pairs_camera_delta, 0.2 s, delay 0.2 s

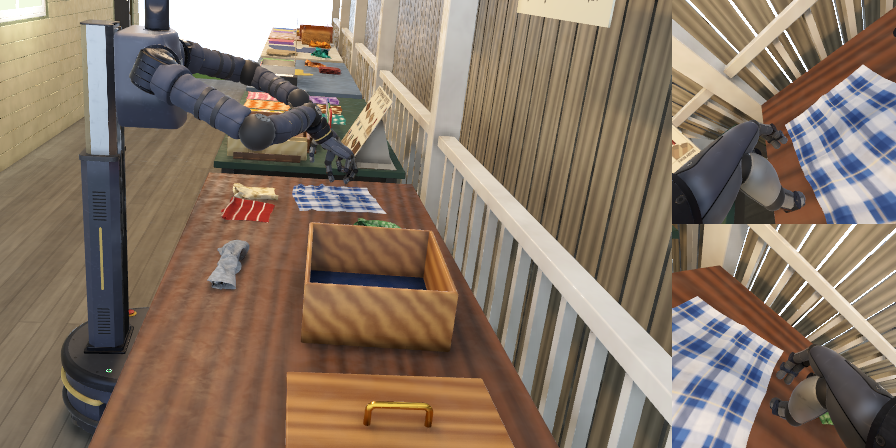R 9 -142 2157, -7 94 33, 99 4 11, 28, tips 15 25 124, 24 68 125, 6 68 125, -10 40 66, -21 39 59. L -36 -221 2381, -9 94 33, -98 -3 -18, 75, tips 15 -2 124, 23 -91 125, 6 -92 125, -10 -40 66, -21 -39 60. Base. Camera 686, 8 -94 -33

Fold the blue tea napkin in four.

R: position x=+8 y=+23 z=+12 rotation rx=+0.0 ry=-2.9 rz=-0.2 grip=+8 thumb thumb_x=+0 thumb_y=-4 thumb_z=+0 index index_x=+0 index_y=+4 index_z=+0 middle middle_x=+0 middle_y=+3 middle_z=+0 ring ring_x=+0 ring_y=+0 ring_z=+0 little little_x=+1 little_y=-1 little_z=+0 | L: position x=+10 y=+23 z=+7 rotation rx=+0.0 ry=-0.5 rz=-0.2 grip=-36 thumb thumb_x=+0 thumb_y=-19 thumb_z=+0 index index_x=+0 index_y=+19 index_z=+0 middle middle_x=+0 middle_y=+19 middle_z=+0 ring ring_x=+0 ring_y=+0 ring_z=+0 little little_x=+0 little_y=-1 little_z=+0 | base forward=+0 left=+0 turn_left=+0.0
